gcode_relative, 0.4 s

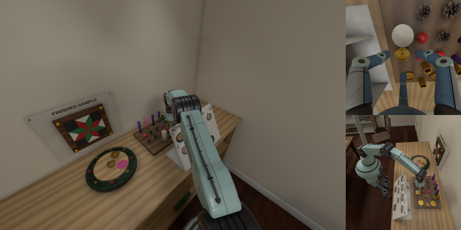R 562 -359 114, 1 0 -100, 81 -58 0, 65, tips 0 -41 147, 35 21 147, -35 20 146. Base. Camera 30 148 782, 56 -57 -60, -71 -70 0

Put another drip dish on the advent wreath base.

G91 G1 X-2.5 Y-8.4 Z-39.5 A0.0 B0.0 C0.0 S65.8
